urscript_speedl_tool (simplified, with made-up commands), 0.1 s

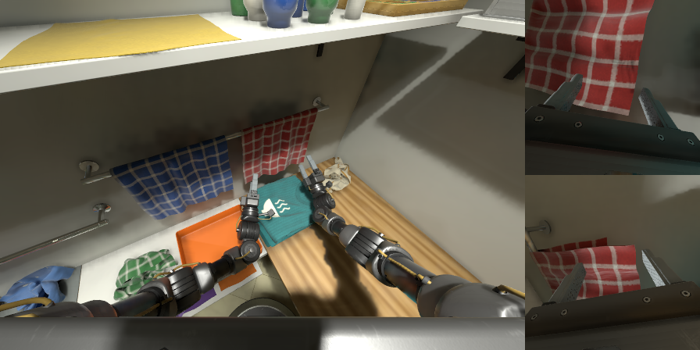R 205 597 600, -33 -34 88, -16 94 30, 89. L -37 586 477, 8 -29 95, -17 94 30, 89. Base. Head 0 49. Camera 807, 0 75 66, 100 0 0

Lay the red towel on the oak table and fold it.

right: speedl(in_tool([-0.015, 0.015, 0.073, 0.00, 0.00, 0.00]), a=5)
right: rq_move(49)
left: speedl(in_tool([-0.037, 0.006, 0.062, 0.00, 0.00, 0.00]), a=5)
left: rq_move(49)
set_base([0.000, 0.000, 0.00])
set_head([0.00, 0.00])
